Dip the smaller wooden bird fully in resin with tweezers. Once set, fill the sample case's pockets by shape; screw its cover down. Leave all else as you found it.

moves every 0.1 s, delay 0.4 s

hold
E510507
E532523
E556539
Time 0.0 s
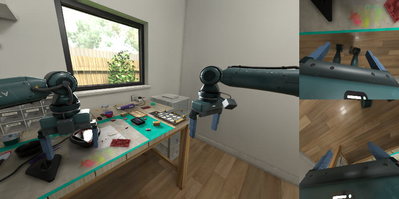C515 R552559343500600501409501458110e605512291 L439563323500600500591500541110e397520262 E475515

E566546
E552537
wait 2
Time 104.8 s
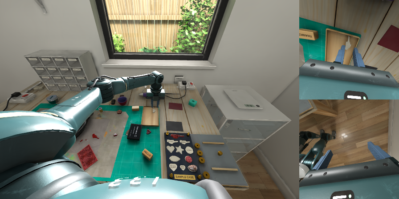C540 R627587228500600500599500483110e610548157 L509628384500600500600500498025e452562336 E528540

L498516498
L498517498
L499514499
L500512499
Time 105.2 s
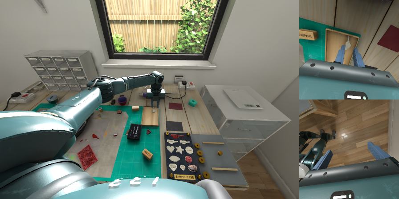C540 R627587228500600500599500483110e610548157 L509628384500600500600500498025e452562336 E528540

L500511499500500501490
L500506500
L500502501500500500500
hold
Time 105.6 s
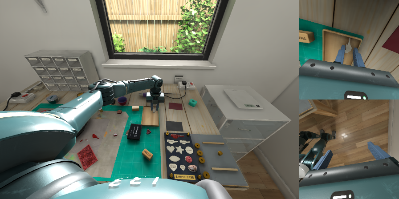C540 R627587228500600500599500483110e610548157 L508635383500600500600500498025e452565335 E528540

L499501500
L499492500500500500494
L499481499
L501468497500502500500e491483505
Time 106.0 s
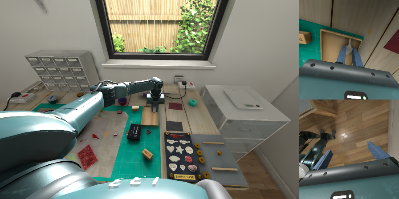C540 R627587228500600500599500483110e610548157 L508637383500600500600500498019e454566335 E528540

L503463491500507500500
L507471478499518501500
L511484465499528501500
L513494458499532500500
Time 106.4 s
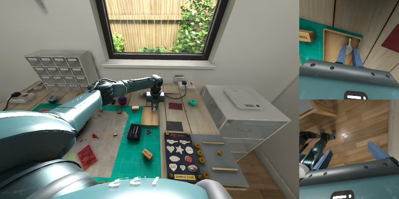C540 R627587228500600500599500483110e610548157 L508631382500600500600500498019e452564335 E528540

L513499457499533500500
L514501457499534500500e498499500
L514501457499534500500
L514500458499533500500
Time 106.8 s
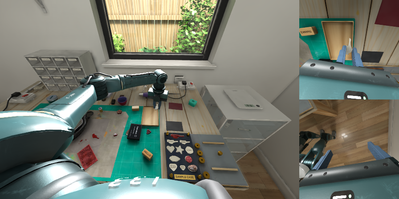C540 R627587228500600500599500483110e610548157 L512621371500600501594501467019e447559336 E528540

L514500457499533500500
L514500458499533500500
L514500458499533500500
L513500459499532500500e513498501
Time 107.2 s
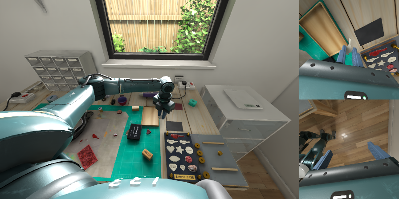C540 R627587228500600500599500483110e610548157 L518621352500600501566501425019e445559336 E528540

L512502462499530500500
L510508471499524500500
L507515481499515500500
L503518490499507500500
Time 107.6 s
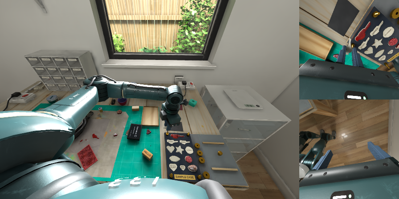C540 R627587228500600500599500483110e610548157 L524621333500600501522501402019e449560336 E528540

L500517497500502500500
L500514500
L501510501
L500506500
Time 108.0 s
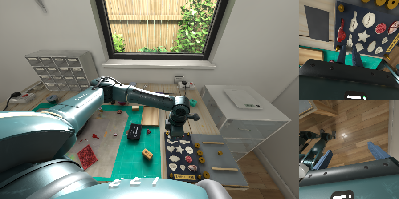C540 R627587228500600500599500483110e610548157 L528625322500600500491500400019e454561336 E528540

hold
hold
hold
hold
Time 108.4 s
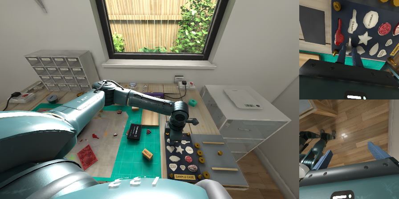C540 R627587228500600500599500483110e610548157 L528631322500600500490500401019e455564335 E528540

L500501501
L500503501500501500500
L499504501
L500503500500501500510
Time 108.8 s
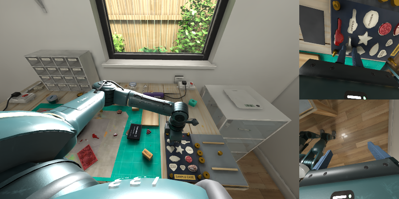C540 R627587228500600500599500483110e610548157 L528631322500600500490500401019e455565335 E528540

L500502500500500500506
hold
hold
L500498500
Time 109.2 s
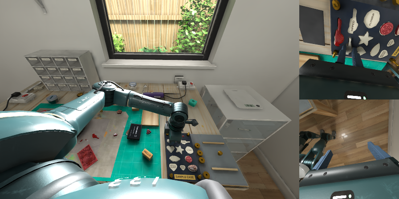C540 R627587228500600500599500483110e610548157 L527632322500600500489500401019e455565335 E528540

L500489500
L498479502500500500517
L488473509500499500500
L476475517500498500500
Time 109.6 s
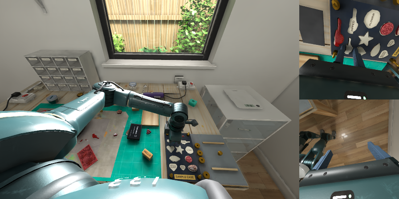C540 R627587228500600500599500483110e610548157 L527632322500600500489500401025e455565335 E528540

L465484525500497500500
L459495530500497500500
L456500532499497500500e457490495
L455500532499497501500
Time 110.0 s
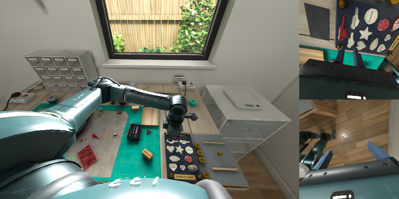C540 R627587228500600500599500483110e610548157 L524623325500600500490500401025e452562336 E528540

L456500532500496501500
L456501531500496500500
L455501532500497500500
L455500532500497500500
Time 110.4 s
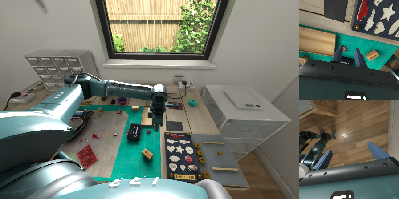C540 R627587228500600500599500483110e610548157 L506620338500600500494500400039e434557335 E528540

L457500532500496500500
L457500532500496500500
L457500531500497500500e482492490
L456500531500497500500
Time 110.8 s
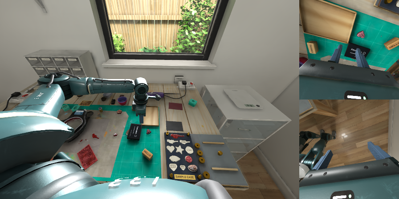C540 R628587228500600500599500483110e610548157 L486620352500600500500500400042e418554330 E528540

L456499532500496500500
L457501531500496500500
L464508526500497500500
L473515520
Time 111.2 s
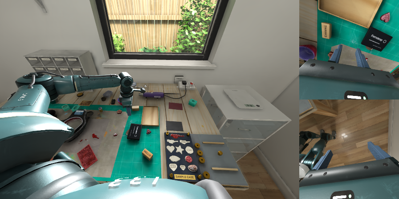C540 R627587228500600500599500483110e610548157 L467620366500600500505500400042e408551325 E528540

L485518512
L495518504
L500511500
hold
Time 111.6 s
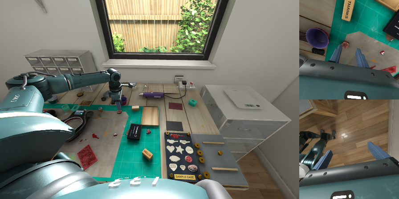C540 R627587228500600500599500483110e610548157 L450622379501600500510500400042e404551323 E528540

hold
L500500500
L500500500500499500500
hold
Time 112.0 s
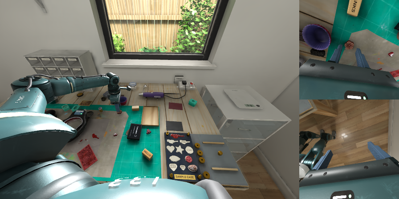C540 R627587228500600500599500483110e610548157 L448628381500600500510500400042e405553323 E528540

hold
L500508500
L499516500500499500500
L499517500
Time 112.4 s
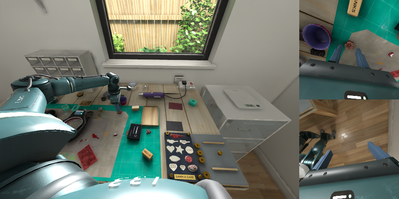C540 R627587228500600500599500483110e610548157 L448628381500600500510500401042e405553323 E528540

L499514500500499500500
L500512499
L500511499500500500486
L500507500
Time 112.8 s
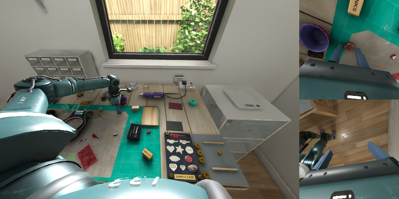C540 R627587228500600500599500483110e610548157 L447633381500600500511500401042e406554323 E528540

Le502497502
hold
L500501499
L500491499500500501494
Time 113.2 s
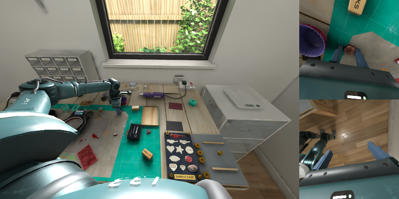C540 R627587228500600500599500483110e610548157 L447637381500600500512500401034e407557324 E528540

L501478498
L506464496500500500500
L513459491
L529470481
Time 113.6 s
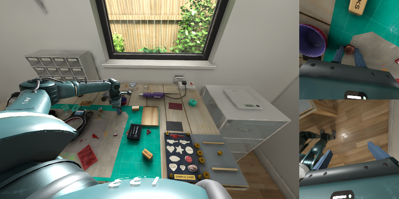C540 R627587228500600500599500483110e610548157 L447637381500600500512500401032e407556324 E528540

L545487470
L553496464
L554500463500500500500e518502512
L554501463
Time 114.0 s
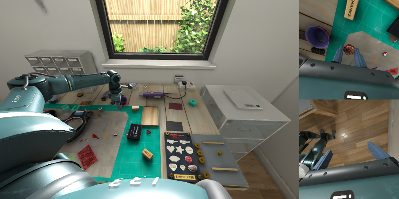C540 R627587228500600500599500483110e610548157 L452622378500600501512501401032e404552323 E528540

L554500465500500500500
L554500464
L554500464
L554500464500500500500e541507514
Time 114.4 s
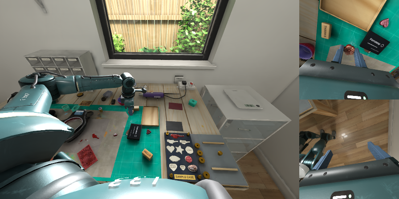C540 R627587228500600500599500483110e610548157 L474621362500600501512501401032e409552326 E528540

L553500464e547504513
L554500464501500500500
L554501464
L554500464
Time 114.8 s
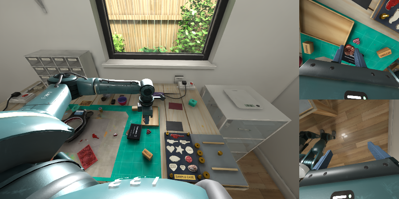C540 R627587228500600500599500483110e610548157 L498621346500600500512500401032e423555332 E528540

L554500464
L552500465
L547501468501500499500e550504490
L537506475e538502490
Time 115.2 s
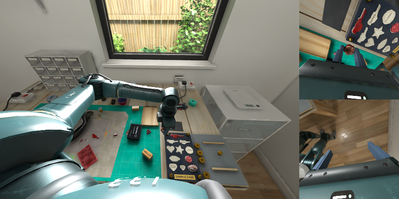C540 R627587228500600500599500483110e610548157 L522621330499600500512500401032e445558336 E528540

L526511483
L514517491
L504519498
L499517500
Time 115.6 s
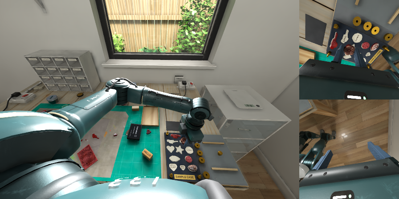C540 R627587228500600500599500483110e610548157 L543621315499600500512500401032e469561333 E528540

L499511500
L500505500
L500502500
hold
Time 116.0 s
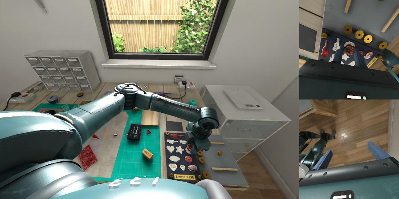C540 R627587228500600500599500483110e610548157 L548629311500600500512500401032e477565330 E528540

hold
hold
L501501500500499500500
L501502500
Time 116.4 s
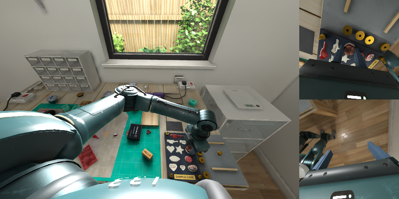C540 R627587228500600500599500483110e610548157 L548631311500600500512500401032e477566330 E528540

L500503499500499500500
L500503500
L500502500
hold
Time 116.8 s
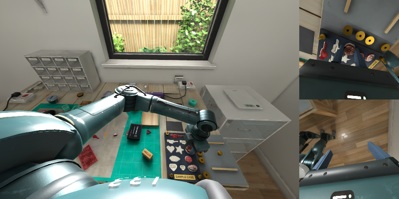C540 R627587228500600500599500483110e610548157 L548631311500600500513500401032e477566329 E528540

hold
hold
L500500500500500500510
L500498500500500500506
